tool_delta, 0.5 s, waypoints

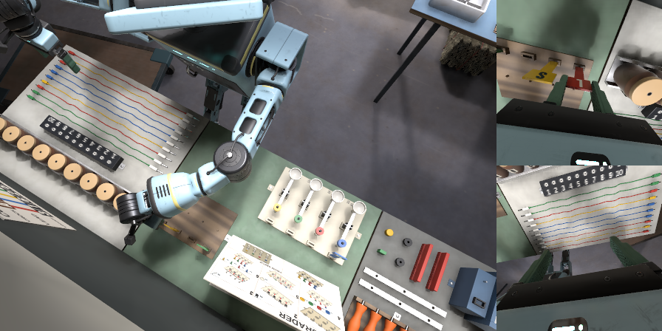R -575 726 569, 0 100 0, -88 0 48, 110. L -328 995 130, -1 100 0, -87 -1 49, 43. Base. Camera 1107, 0 95 31, 100 0 0

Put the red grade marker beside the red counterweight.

R500500500 L494493468500500500490 B500500500
